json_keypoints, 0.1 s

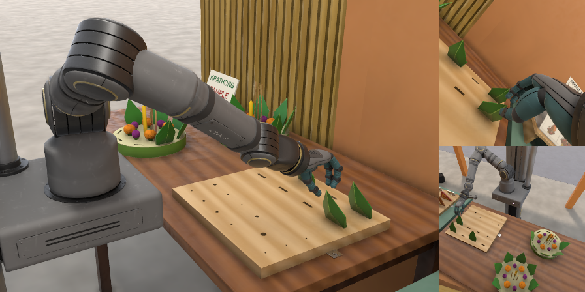R 479 -199 93, 41 1 -91, 91 0 41, 20, tips 13 23 104, 18 56 105, 4 56 105. Base. Camera -132 -814 507, 48 80 -36, 86 -51 0
{"arm": {"points": [430.4, -200.1, 203.0, 460.9, -199.2, 85.2, 497.8, -199.2, 101.7], "thumb": [12.7, 22.7, 104.5], "index": [18.2, 55.8, 105.5], "middle": [3.9, 55.8, 105.2]}, "base": [0.0, 0.0, 0.000]}

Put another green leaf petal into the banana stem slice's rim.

{"arm": {"points": [444.7, -202.7, 171.9, 475.0, -202.2, 54.0, 512.0, -202.3, 70.5], "thumb": [12.7, 22.3, 104.4]}, "base": [0.0, 0.2, 0.000]}
